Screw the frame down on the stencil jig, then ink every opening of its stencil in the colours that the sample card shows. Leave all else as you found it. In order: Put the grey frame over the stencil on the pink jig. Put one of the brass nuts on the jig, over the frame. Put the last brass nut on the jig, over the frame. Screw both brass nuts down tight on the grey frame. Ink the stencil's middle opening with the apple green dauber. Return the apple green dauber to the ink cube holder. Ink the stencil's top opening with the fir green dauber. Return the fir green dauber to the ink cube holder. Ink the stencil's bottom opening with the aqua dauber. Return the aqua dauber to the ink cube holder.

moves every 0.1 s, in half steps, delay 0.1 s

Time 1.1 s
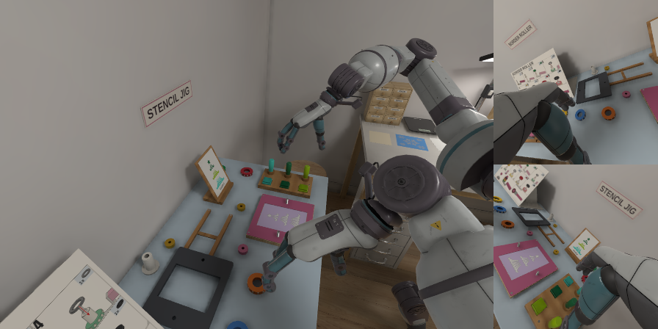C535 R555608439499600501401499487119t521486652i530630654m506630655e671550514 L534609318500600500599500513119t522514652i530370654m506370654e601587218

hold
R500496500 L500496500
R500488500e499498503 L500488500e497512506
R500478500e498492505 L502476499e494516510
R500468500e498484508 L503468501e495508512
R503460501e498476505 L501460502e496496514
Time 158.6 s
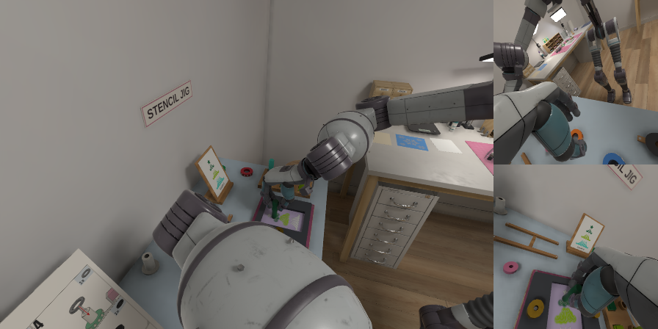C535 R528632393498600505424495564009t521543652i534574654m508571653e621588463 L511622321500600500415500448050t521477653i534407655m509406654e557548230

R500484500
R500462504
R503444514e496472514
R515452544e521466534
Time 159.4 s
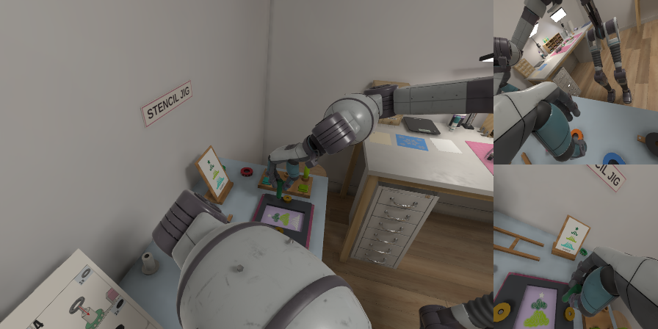C535 R533622408498600505424495564009t521543652i534574654m508571653e629580473 L511622321500600500415500448050t521477653i534407655m509406654e557548230

R530502595
R531504593
R531510588500502500500
R522522563m501495498
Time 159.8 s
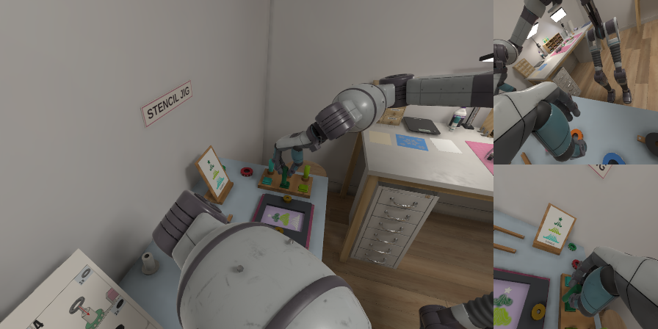C535 R540623427498600505424495564009t521543652i534574654m508571653e646573483 L511623321500600500415500448050t521477653i534407655m509406654e557548230

R511534533
R503532510
R499518503
R500512500
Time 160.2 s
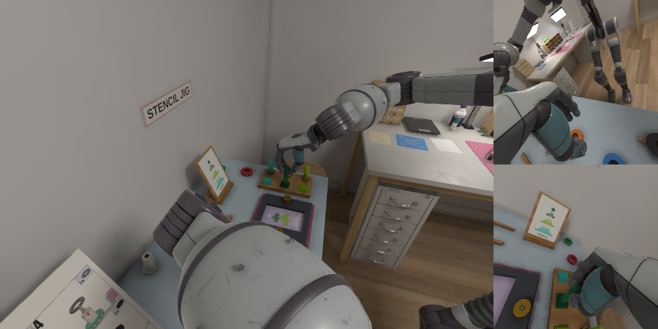C535 R542628434498600505424496565009t521543652i534574654m509571654e654572486 L511622321500600500415500448050t521477653i534407655m509406654e557548230

R502510499
R502508499t503520493i497484494
hold
hold
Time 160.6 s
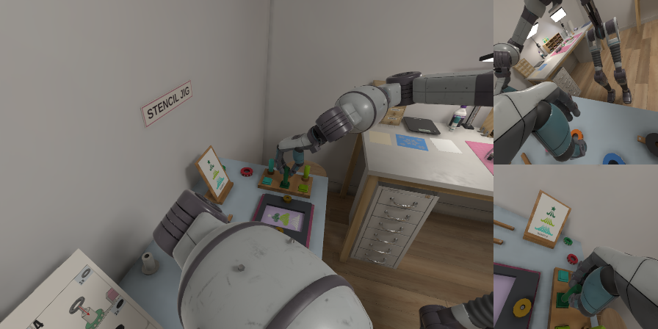C535 R542629434498600505424495565009t521543652i534574654m509571654e654572486 L511622321500600500415500448050t521477653i534407655m509406654e557548230

R500506500
R500502500
R500498500e497492502
R500492500
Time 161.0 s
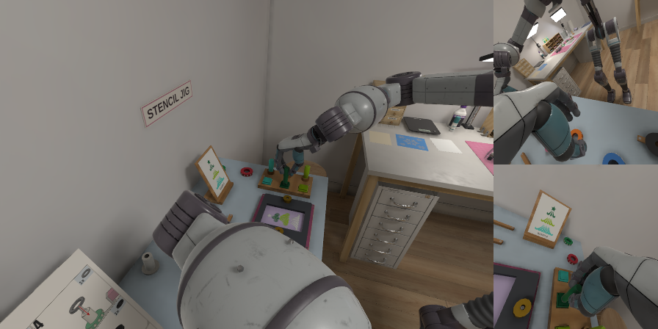C535 R542629434498600505424495565009t521543652i534574654m509571654e654572486 L511623321500600500415500448050t521477653i534407655m509406654e557548230

R499484498
R494470485
R488462466
R477472438
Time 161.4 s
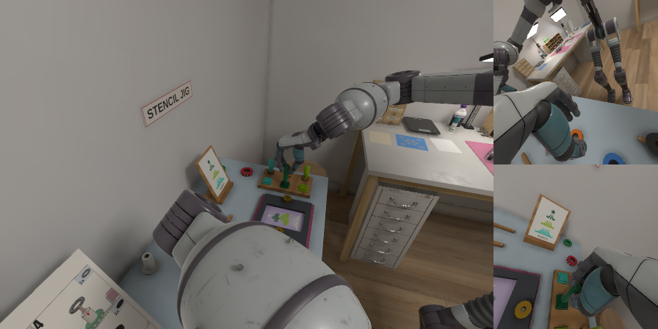C535 R541625432498600505424495565009t521543652i534574654m509571654e653571486 L511622321500600500415500448050t521477653i534407655m509406654e557548230

R469490416e423530461
R463500406e415534451
R462498404e415534447
R463498406e418532443
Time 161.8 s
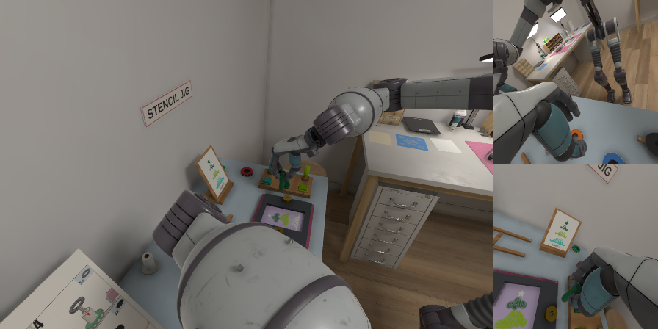C535 R535622415498600505424495565009t521543652i534574654m509571654e639576479 L511622321500600500415500448050t521477653i534407655m509406654e557548230

R467502408e421530441
R471512420
R478526437
R487540464
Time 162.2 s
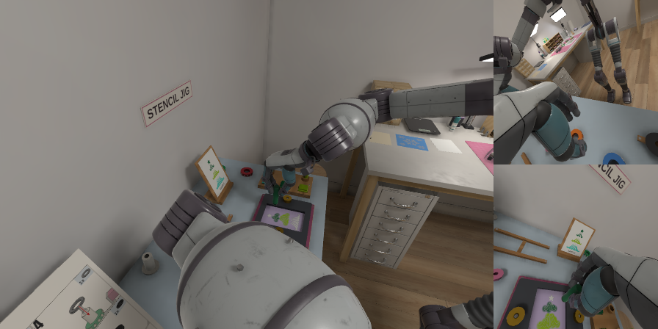C535 R528624398498600505424495565009t521543652i534574654m509571654e623582468 L511622321500600500415500448050t521477653i534407655m509406654e557548230

R495540487
R500528500
R503510501500498500500
hold
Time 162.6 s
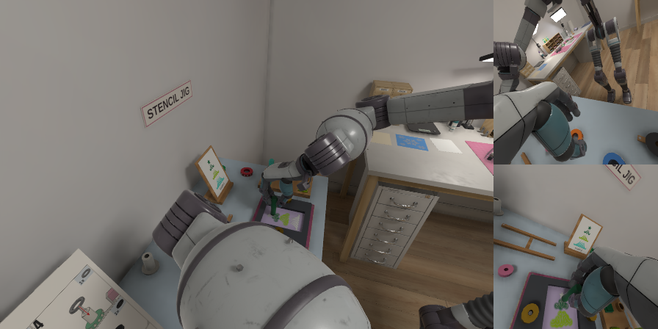C535 R527630395499600505424496565009t521543652i534574654m509571654e621587464 L511622321500600500415500448050t521477653i534407655m509406654e557548230

hold
R498506501499500498500
R498512501
R499514503499500498500
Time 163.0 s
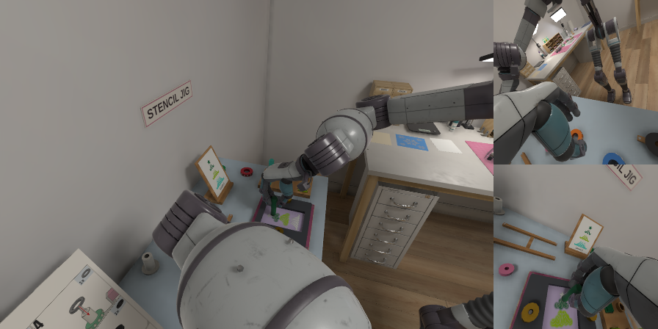C535 R527631395499600505424496564009t521543652i534574654m509571654e621587464 L511622321500600500415500448050t521477653i534407655m509406654e557548230

R501512502
hold
hold
R500502500
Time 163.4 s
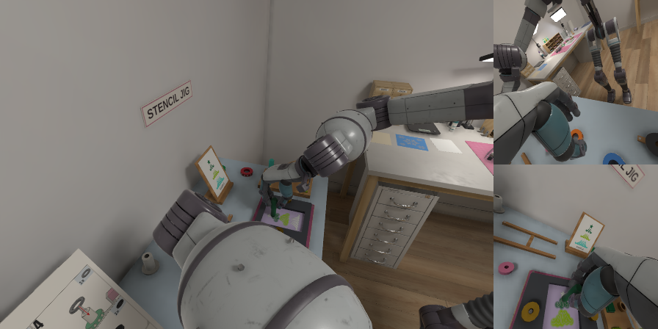C535 R527632395500600505424497564009t521543652i534574654m509571654e622587464 L511622321500600500415500448050t521477653i534407655m509406654e557548230

R500498500e494492501
R500502500e496494500
R500506500
R500508500
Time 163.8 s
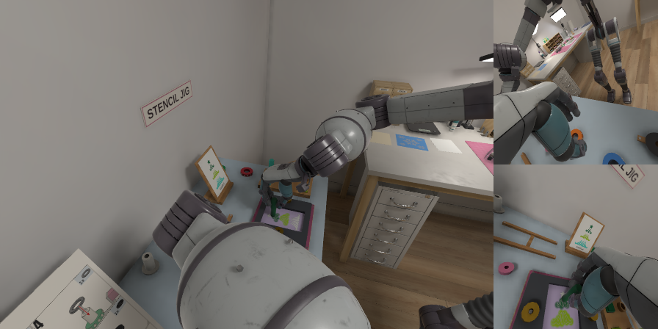C535 R527632395500600505424497564009t521543652i534574654m509571654e621587464 L511622321500600500415500448050t521477653i534407655m509406654e557548230

R500504500
R500496500
R498488501
R490488506
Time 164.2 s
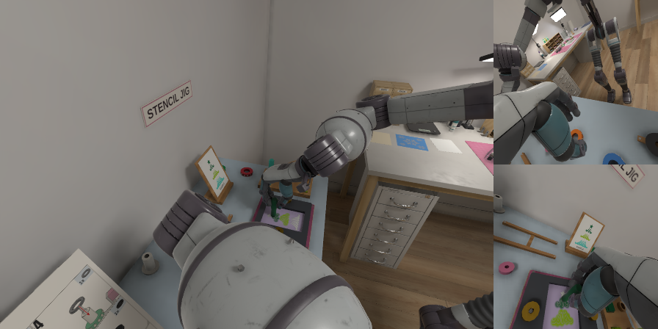C535 R527632395500600505424497564009t521543652i534574654m509571654e621587464 L511623321500600500415500448050t521477653i534407655m509406654e557548230

R483492510
R486504508
R494510501
R499514498
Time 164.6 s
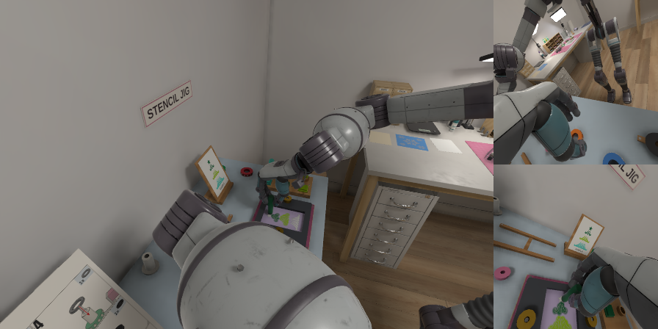C535 R525631396500600505424497564009t521543652i534574654m509571654e621586464 L511622321500600500415500448050t521477653i534407655m509406654e557548230

R500512500
hold
hold
R500502500
